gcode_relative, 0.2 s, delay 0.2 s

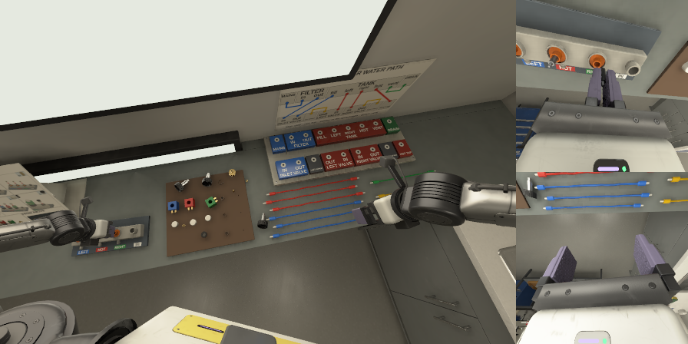R 370 -268 331, 7 5 -100, 52 -85 -1, 94. L 152 554 100, 0 0 -100, 34 -94 0, 8. Base. Head 12 69. Camera 215 12 837, 36 8 -93, 21 -98 0

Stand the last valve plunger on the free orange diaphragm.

T2 G91 G1 X-1.0 Y1.9 Z-0.7 A0.0 B0.0 C0.0 S5.4
